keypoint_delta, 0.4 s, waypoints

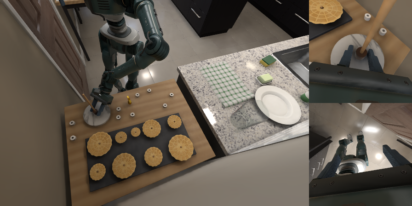R -488 395 797, 0 100 0, -88 0 47, 110. L -280 715 323, -41 62 -67, -85 1 52, 38. Base. Camera 758, 6 88 48, 100 -7 0

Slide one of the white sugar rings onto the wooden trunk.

R500500500 L504480534497499502505499497 B500500500
